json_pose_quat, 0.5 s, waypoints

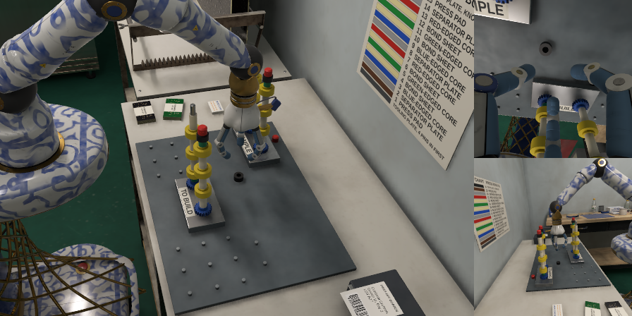R 549 -30 129, -1 0 -100, -28 -96 0, 50, tips 0 -33 146, 28 16 146, -29 17 146. Base. Camera 313 -898 913, 19 72 -67, 97 -22 4
{"arm": {"position": [0.549, -0.030, 0.129], "rotation": [0.000, 0.990, -0.142, -0.004], "gripper": 0.050, "thumb": [0.000, -0.033, 0.146], "index": [0.028, 0.016, 0.146], "middle": [-0.029, 0.017, 0.146]}, "base": [0.000, 0.000, 0.000]}

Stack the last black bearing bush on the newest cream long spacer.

{"arm": {"position": [0.554, -0.012, 0.059], "rotation": [0.000, 0.990, -0.142, 0.001], "thumb": [0.000, -0.032, 0.146]}}
